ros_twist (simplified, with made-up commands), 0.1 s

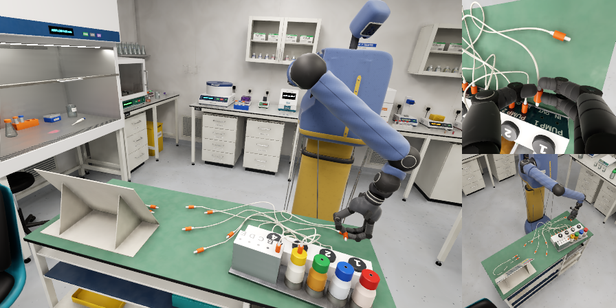R 654 102 87, -1 -29 -96, -10 95 -29, 3, tips 0 -15 160, 15 8 160, -15 14 162. Base. Camera 1560 -60 718, -86 -32 -38, -37 92 6

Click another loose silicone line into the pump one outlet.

twist: {linear: {x: 0.135, y: 0.024, z: -0.125}, angular: {x: -0.07, y: 0.00, z: -0.04}}
gripper: {position: 0.000}
thumb: {thumb_x: 0.000, thumb_y: 0.000, thumb_z: 0.000}
index: {index_x: 0.000, index_y: 0.000, index_z: 0.000}
middle: {middle_x: 0.000, middle_y: 0.000, middle_z: 0.000}
cmd_vel: {linear: {x: 0.000, y: 0.000}, angular: {z: 0.00}}
